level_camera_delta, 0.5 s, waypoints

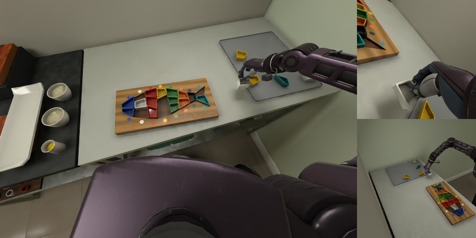R 289 414 389, -1 100 4, -49 -4 87, 0, tips 13 34 104, 19 46 105, 6 44 105, -8 35 47, -18 35 43. Base. Camera 503, 0 91 41, 100 0 0

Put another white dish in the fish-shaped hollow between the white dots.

R300500480499490500500t499514495i499495498m499493496r500500500l501499501
